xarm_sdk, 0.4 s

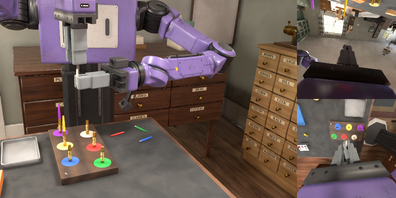R 544 -43 1036, 0 0 -100, -91 -42 0, 21. L 540 -33 979, 42 -91 2, 91 42 0, 4. Camera 1166 -35 1179, -91 23 -36, 22 97 5
right.set_servo_cartesian([543.9, -43.1, 1035.6, -179.9, 0.1, -65.1])
right.set_gripper_position(191)
left.set_servo_cartesian([540.2, -33.5, 979.0, 6.3, 88.6, -58.6])
left.set_gripper_position(38)

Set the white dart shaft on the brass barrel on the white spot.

right.set_servo_cartesian([543.6, -43.0, 1035.8, -179.9, 0.1, -65.1])
left.set_servo_cartesian([539.9, -34.7, 977.4, -2.0, 88.5, -66.9])
left.set_gripper_position(1)
